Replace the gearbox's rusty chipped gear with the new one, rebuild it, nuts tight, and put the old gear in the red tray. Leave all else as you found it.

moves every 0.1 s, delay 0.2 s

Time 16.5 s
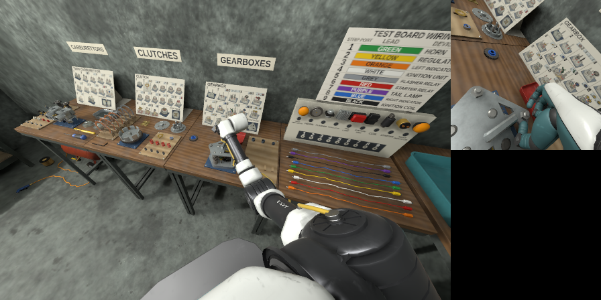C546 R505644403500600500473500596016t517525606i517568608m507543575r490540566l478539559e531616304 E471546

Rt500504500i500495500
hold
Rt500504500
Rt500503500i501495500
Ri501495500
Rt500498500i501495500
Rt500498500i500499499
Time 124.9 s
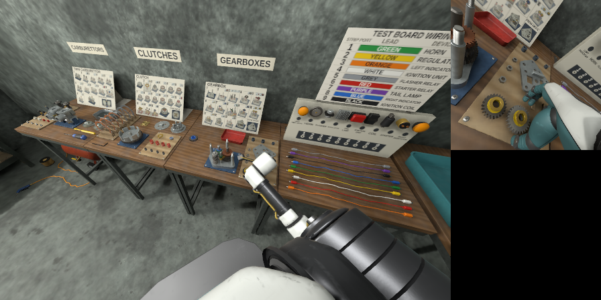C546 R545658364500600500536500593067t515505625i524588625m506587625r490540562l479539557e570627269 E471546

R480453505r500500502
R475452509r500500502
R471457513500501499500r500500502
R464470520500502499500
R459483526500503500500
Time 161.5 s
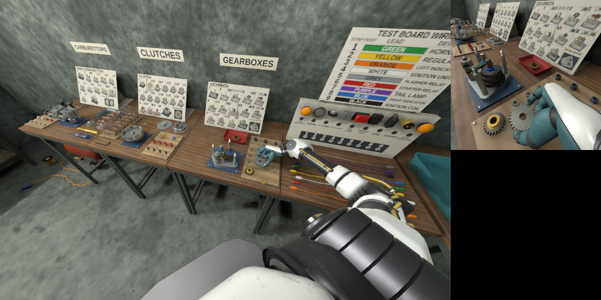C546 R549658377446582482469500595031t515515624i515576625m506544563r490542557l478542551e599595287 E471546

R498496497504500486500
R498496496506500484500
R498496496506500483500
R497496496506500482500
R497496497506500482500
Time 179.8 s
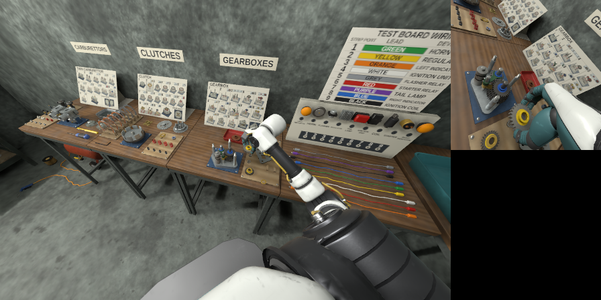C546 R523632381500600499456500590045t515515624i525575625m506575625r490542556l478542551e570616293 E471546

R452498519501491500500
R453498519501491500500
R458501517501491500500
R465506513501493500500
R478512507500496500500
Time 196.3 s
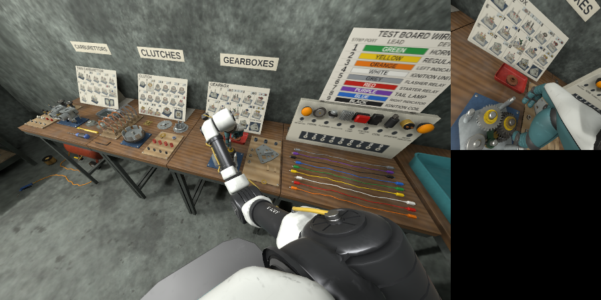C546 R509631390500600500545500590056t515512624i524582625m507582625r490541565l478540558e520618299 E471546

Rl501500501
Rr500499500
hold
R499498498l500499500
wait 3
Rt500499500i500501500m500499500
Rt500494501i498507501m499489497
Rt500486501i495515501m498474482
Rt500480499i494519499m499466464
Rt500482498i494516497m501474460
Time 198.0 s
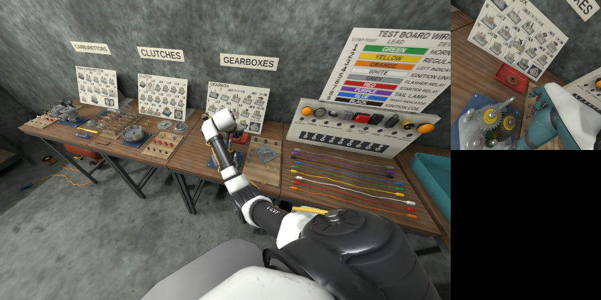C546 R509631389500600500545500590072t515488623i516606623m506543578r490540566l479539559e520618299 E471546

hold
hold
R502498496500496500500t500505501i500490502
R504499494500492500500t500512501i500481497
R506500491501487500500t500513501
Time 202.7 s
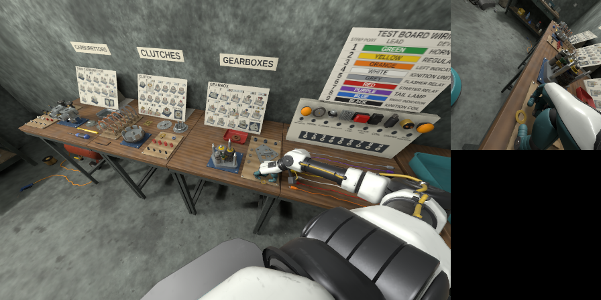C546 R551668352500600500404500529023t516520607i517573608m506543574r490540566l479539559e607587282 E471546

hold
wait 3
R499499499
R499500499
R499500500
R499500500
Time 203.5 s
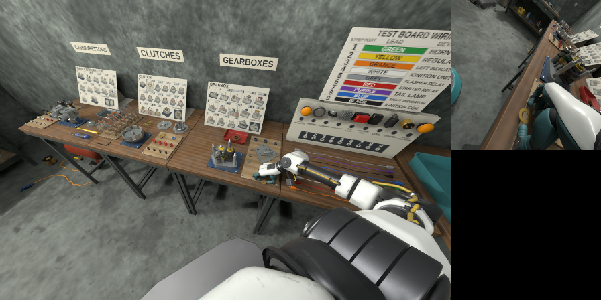C546 R551670352500600501404500528023t516520607i517573608m506543574r490540566l479539559e605590280 E471546

R499500500
R499501500i500501500
hold
R500500499
hold
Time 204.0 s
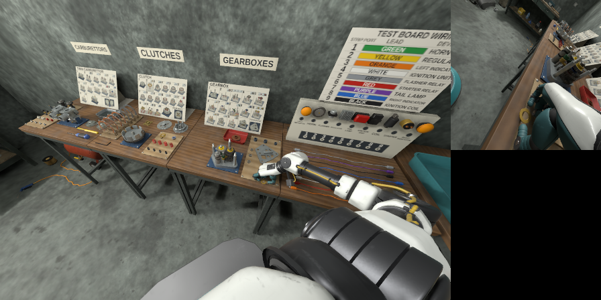C546 R551671352500600501404500528023t516520606i517573607m506543574r490540566l479539559e605591280 E471546

hold
Ri500501501
hold
Rt501505500i500496501
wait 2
Rt500503500i500496501
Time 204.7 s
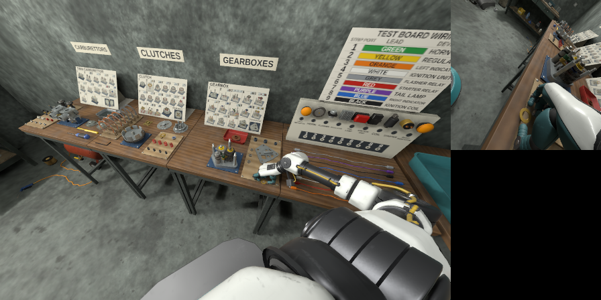C546 R551671352500600501404500529019t517523606i517571607m506543574r490540566l479539559e605591280 E471546

R500499500i501496501
Ri501496501
R500500500t500502500i500495500
Rt500503500i500495500
Rt500503500i500495500
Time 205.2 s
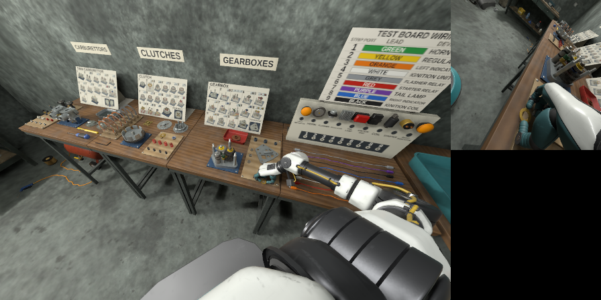C546 R551671352500600501404500528012t517527606i518565608m506543574r490540566l479539559e605591280 E471546

Rt500501499i500498499m500500499
Rt501503498i501497498m500500497r500500497l500500498
hold
R499499499t501504499i501495499m500500497l501500497
Rt500504499m500500497r500500497
Rm500500497l501501498
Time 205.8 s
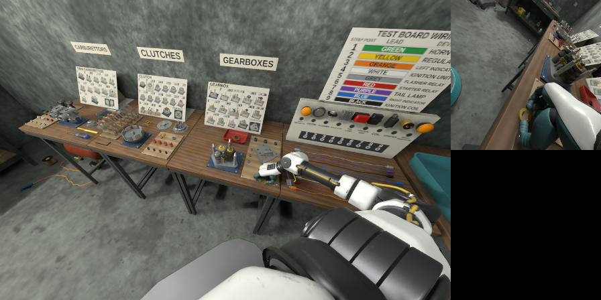C546 R551671352500600501404500528012t518528607i518565607m506543571r490540563l479539557e605591280 E471546

R499500500m500500497r500500497l500500498
hold
Rm500500497r500501497l500500498
hold
hold
Rm500501498r499501499l500501499
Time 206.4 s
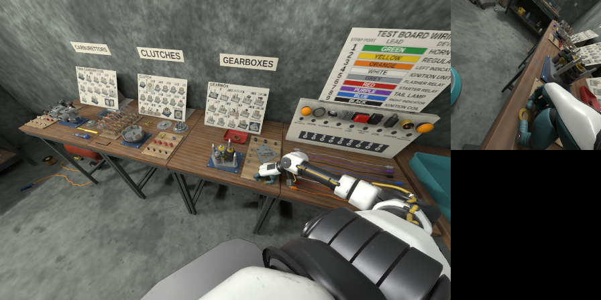C546 R551670352500600501404500528012t518527607i518565608m506544565r490542558l479540553e605591280 E471546

R499499500
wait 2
R499496500499500500500
R499493500
R497490503
R496489505500500501500
R496489506
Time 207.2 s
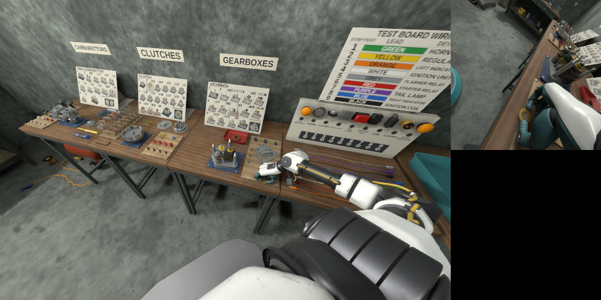C546 R551669352500600500404500528012t518527607i518565608m506544564r490542558l478541553e606589281 E471546

R496490506
R497493504
hold
hold
hold
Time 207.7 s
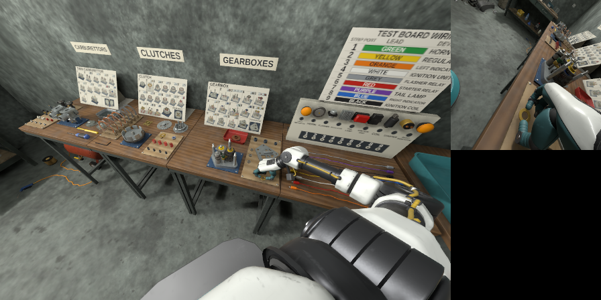C546 R550665355499600500404499528012t518527607i518565608m506544564r490542558l478541553e606588283 E471546

R493492504
R485483508500502499500
R476473513500504499500
R472468517500506499500
R469464520500511500500
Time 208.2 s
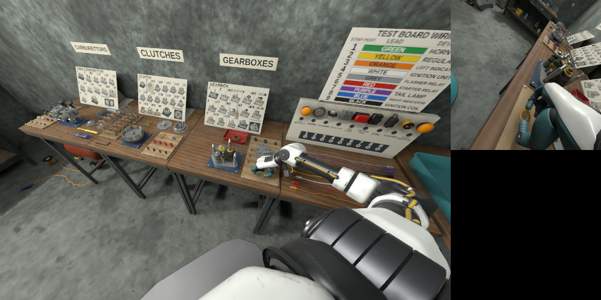C546 R543657359500600500405500532012t518527607i518565608m506544564r490542558l478541553e604590284 E471546

R469462521500515500500
R469463522501517500500
R468465523501518500500
R464472525500517500500
R460480528500515499500
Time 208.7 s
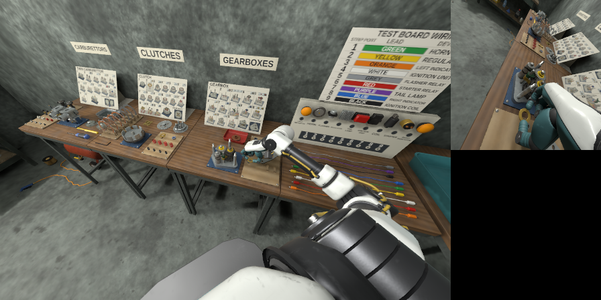C546 R529641369500600500416500554012t518527607i518565608m506544564r490542558l478541553e590604290 E471546

R456489530500512499500
R455496530501509499500
R455499530501508499500
R457501528501508499500
R465505523501506499500
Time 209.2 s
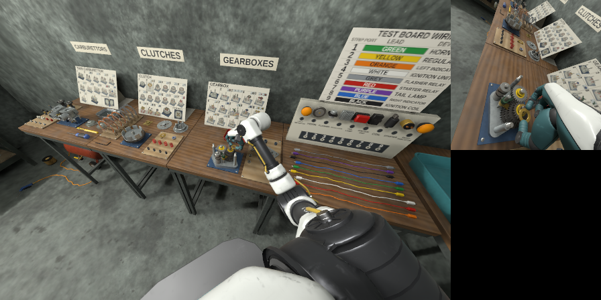C546 R508636385500600499430500571012t518527607i518565608m506544564r490542558l478541553e550618300 E471546

R474511517501504500500
R486515509501502500500
R495517502
R500511499
hold
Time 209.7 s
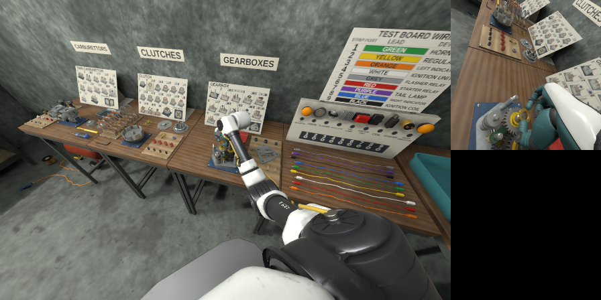C546 R496642393500600499435501576012t518527607i518565608m506544564r490542558l478541553e534617303 E471546

hold
R499499499
hold
R500500499
R500502499500501500500
R500503499t499504498l500501499
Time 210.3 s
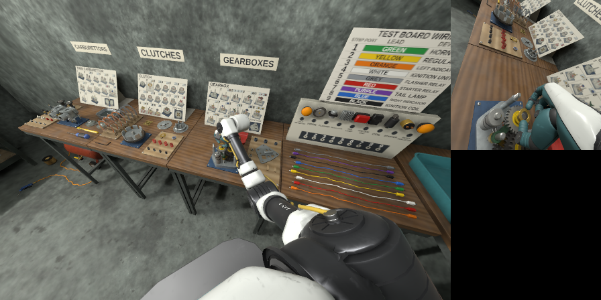C546 R496643393500600500434500576012t518527607i518565608m506544564r490542558l478541553e533617302 E471546

R499504498
R499504498
R500504498
R500504499
R500504499
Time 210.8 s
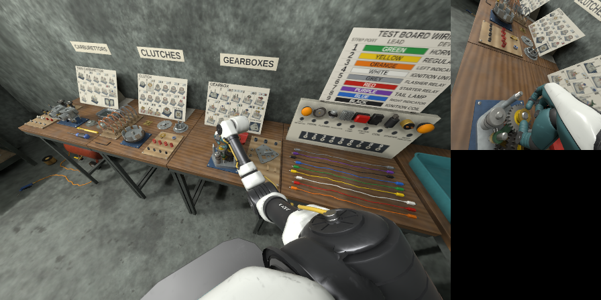C546 R496646393500600500435500576012t517527607i518565608m506544564r490542558l478542552e533618302 E471546

R499502499
Rt500503498m500500501l501500501
Ri501495497
hold
hold
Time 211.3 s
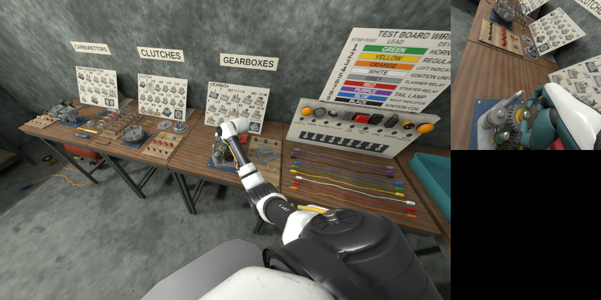C546 R496647393500600500435500576012t517527607i518565608m506544565r490542558l479542553e533618302 E471546

Rt500502499i500497499
Rt500500501i500500501
R500498498t500498500i500502500
R500497499t500495500i500504500
R500491499t499493500i499507499m500499502r500500502l500499501
R499483499t500496500i499505500m500499505r500498503l500500503
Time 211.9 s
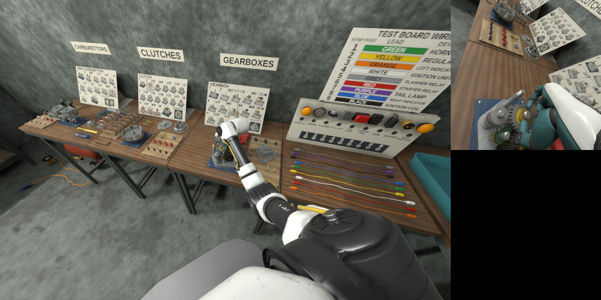C546 R496647393500600500435500576015t517526607i518567608m506544565r490542558l479542553e533618302 E471546

R499476498t500499500m500500506r501497504l501498505
R499474498m500500506r500498504l500499504
R500477499m500500504r500499503l500500502
R500483499m500500503r500500502l500500502
R500490499r500500502
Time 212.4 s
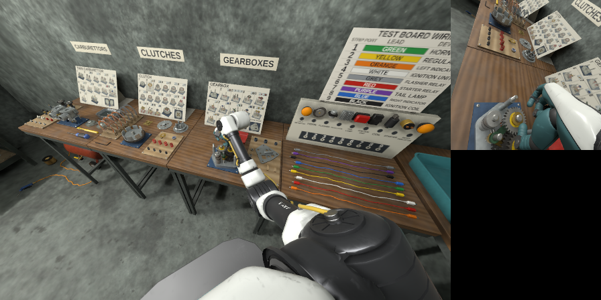C546 R496637393500600500435500576021t517522607i517572608m506544573r490539563l478540557e533616304 E471546

Rl501499502
Rr500501501
Rr500501501
hold
hold
hold
R500498498
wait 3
Rt500500501i500501502m500500501
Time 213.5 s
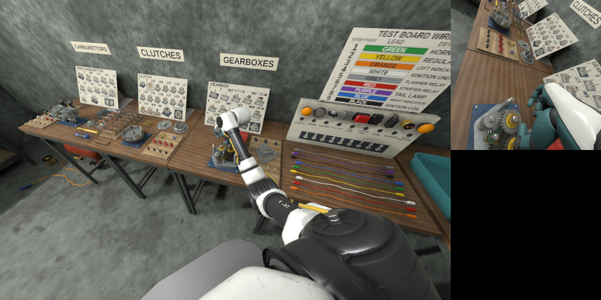C546 R497635393500600500435500576021t517522607i517572608m506544574r490540566l479539560e533616305 E471546

Rt501495508i500508510m499501512
Rt502483516i501521517m498511533
Rt499472515i504527514m499541547
Rt500473509i506524506m500555539
Rt498481501i506512500m502550518
Rt498491499i504505499m502529503
Rm501512499
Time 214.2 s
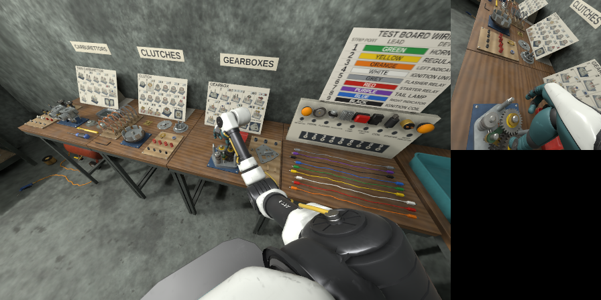C546 R497635393500600500435500576093t517491624i522604625m505594626r490540566l479539560e533616305 E471546

hold
hold
R504491499500501500500t500516501i500488501m500488500
R511485500500503500500m500488500
R528487502501508500500t500515501i500488500m500489500
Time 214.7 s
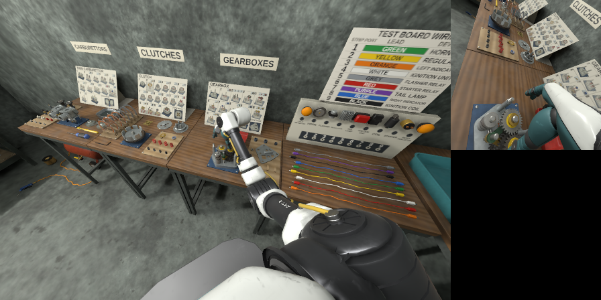C546 R497635393500600500435500576096t515488623i524605624m506606625r490540566l479539560e534615305 E471546

R544494503500513500500t500512500i500490500m500488500
R555498504500516500500t500513500i500488500m500488500
R556498505500517500500t500506500i500488500m500488500
R557498505500517500500t500504500i500496500m500495500
R555498505500517500500t500503500i500496500m500495500
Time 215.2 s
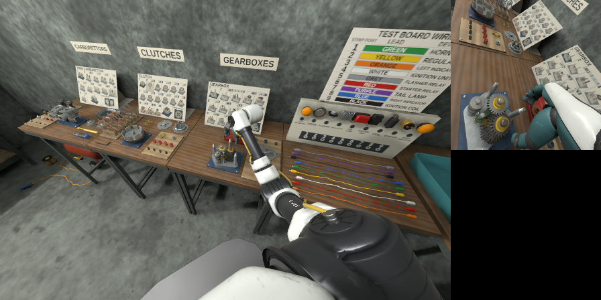C546 R516632395500600500452500587057t515512624i524584626m506585626r490540566l479539560e552615304 E471546

R556498505500517500500t500502500i500499500m500499500
R557498505501517500500t500506499i499496499m500497499r500500498l500500497
R557499505501517500500t500501500i500499500r500501500l500499500
R554503505500516499500t500505500i500497500m500496500r500500499l500500499
R543518504500513499500t500498500i500500501m500499500r500500501l500500502
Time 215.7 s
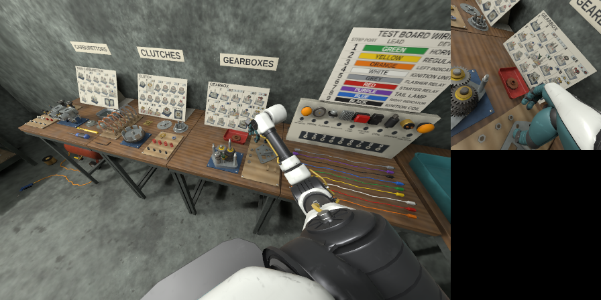C546 R546632398500600500480500598047t515517624i523578625m506579625r490540565l479539558e575607301 E471546

R530534502500510500500r500500501l500500501
R516545500i500501500m500501500
R505546499
R499536499501500499500
R498525499
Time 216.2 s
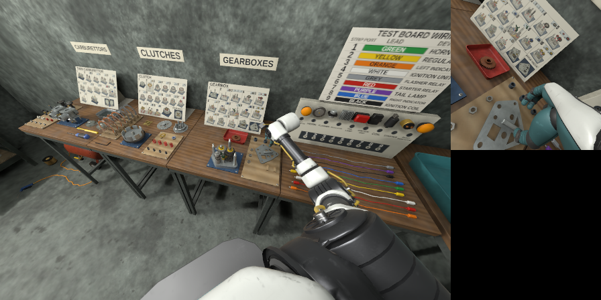C546 R563649400499600500498500600047t515516624i524578626m506578625r490540566l479539560e578609297 E471546

R499512499
hold
hold
hold
R499501499t500506500i500494500m500494500
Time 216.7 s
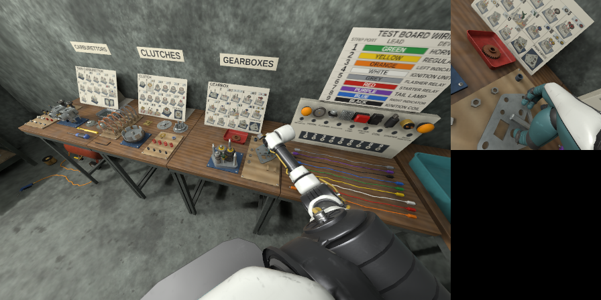C546 R563657400500600500498500600047t515516624i524578626m506578625r490540566l479539560e575611296 E471546

R499505499t500502500i500499500m500499500
R499507499500501500500t500507500i500497500m500497500r500500498l500501498
R500507499t500504500i500494500m500495500r499500500l501500500
R500508499i500494500m500495500
R500508499t500503500i500494500m500495500r500500501l500500501
